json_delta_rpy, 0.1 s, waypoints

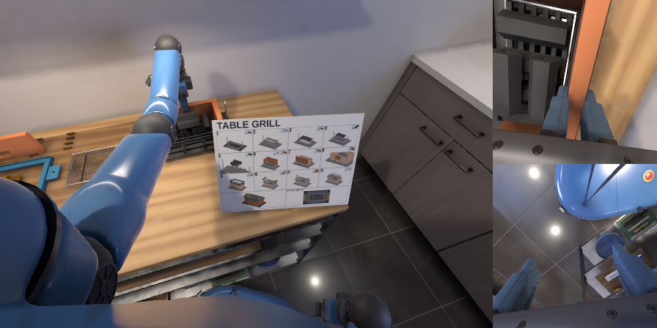R 174 -214 780, 0 0 -100, 0 100 0, 94. L 709 411 974, 0 0 -100, 86 51 0, 20. Base. Camera 101 17 1529, 57 14 -81, 24 -97 0

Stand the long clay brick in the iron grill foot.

{"right": {"position": {"x": -0.2, "y": 0.0, "z": 0.2}, "rotation": {"roll": -0.4, "pitch": -0.1, "yaw": 0.0}}, "left": {"position": {"x": -0.4, "y": -0.2, "z": -0.5}, "rotation": {"roll": 0.1, "pitch": -0.3, "yaw": 0.0}, "grip": 0.32}, "base": {"forward": -0.1, "left": 0.1, "turn_left": 0.0}}
